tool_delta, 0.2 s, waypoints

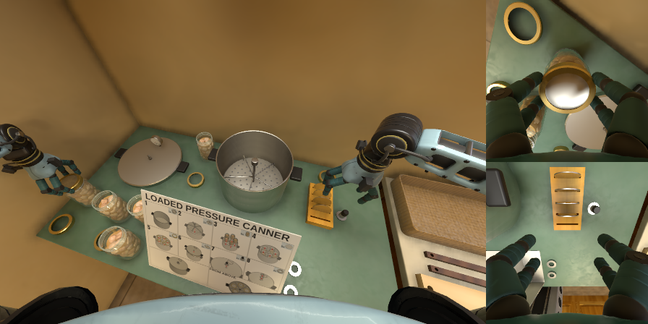R 291 460 242, 0 100 0, 96 0 -27, 79, tips 19 -48 131, 19 47 131, -19 47 131, -19 -47 131. L -627 551 323, 0 100 0, -25 0 97, 61, tips 19 39 131, 19 -38 131, -19 -39 131, -19 40 131. Base. Head 0 53. Camera 684, 0 80 60, 100 0 0

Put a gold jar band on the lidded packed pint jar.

R500500500500500500501t500500500i500500500m500500500r500500500 L501499502500500502506t500504500i500496500m500496500r500504500 B500500500 E499500
